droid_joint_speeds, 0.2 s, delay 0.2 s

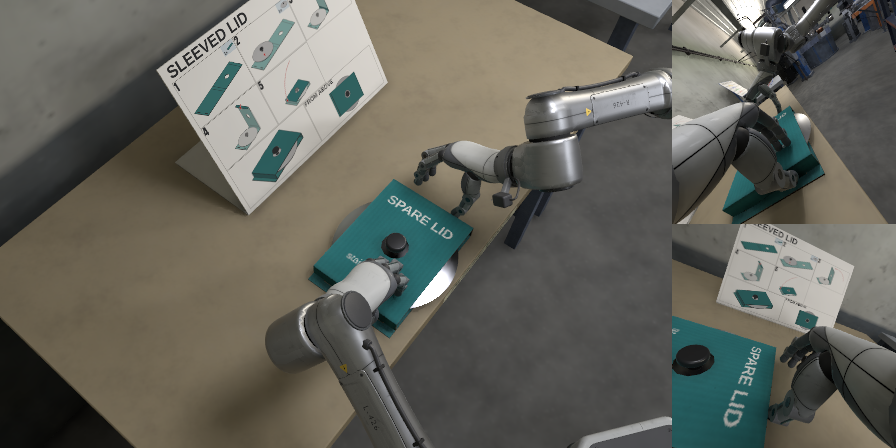R joints 67 49 -54 94 -141 75 -99, 744 -136 839, 23 19 -95, 93 -33 16, 69, tips 12 8 134, 25 93 135, 6 94 135, -11 94 131. L joints 61 31 -26 67 104 -85 -61, 724 92 833, -4 -35 -94, 11 93 -35, 39, tips 14 -21 134, 24 -76 135, 6 -77 135, -11 -73 131. Torso joints 560. Base. Camera 561 500 1750, 28 -45 -85, -85 -53 0

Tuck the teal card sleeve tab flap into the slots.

[0.12, 0.27, 0.11, 0.20, 0.28, 0.14, -0.08, 0.33, 0.000, 0.000, 0.000, 0.000, 0.000, 0.000, 0.000, 0.000, 0.000, 0.000, 0.000, 0.000, 0.04, 0.18, 0.12, 0.24, 0.12, -0.12, 0.24, 0.62, 0.000, 0.025, 0.006, 0.003, -0.017, 0.003, 0.000, -0.007, 0.003, 0.000, -0.015, 0.000, -0.001, 0.000, 0.000, 0.00]
